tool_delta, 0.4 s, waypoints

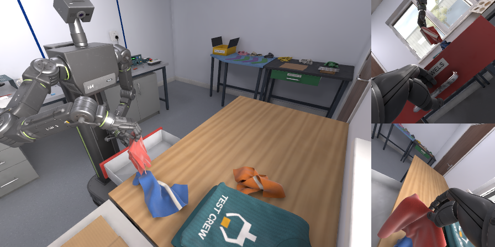R -214 410 547, 16 98 7, 89 -17 42, 0, tips 14 38 102, 18 50 105, 3 48 104, -11 44 102, -23 46 92. L -371 725 851, 51 74 -43, -57 67 48, 34, tips 12 -16 105, 18 -62 105, 3 -62 105, -11 -63 102, -23 -65 91. Base. Camera 1412, -1 54 84, 100 3 0

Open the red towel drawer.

R500500500t501513494i499489496m501497499r500501501l500500500 L500500468500500500501t500500500i500500500m500500500r500500500l500500500 B499499500
